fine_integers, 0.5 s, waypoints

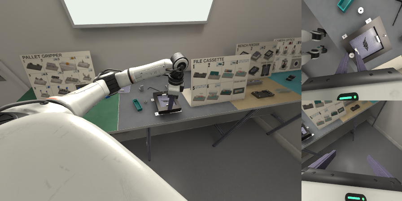R 326 -328 324, 56 4 -83, 0 -100 -5, 128. L 521 191 76, 0 0 -100, 91 41 0, 26. Base. Head 36 45. Camera 135 48 513, 57 42 -71, 59 -80 0
32610,-32784,32364,-29595,216,-8971,12800,52059,19136,7623,17085,26352,-29,2621,0,0,0,6360,7847

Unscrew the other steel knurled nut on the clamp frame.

32609,-32786,32357,-29595,216,-8971,12800,52064,19144,7616,20464,23825,-35,3038,6,-2,-3,6336,7842
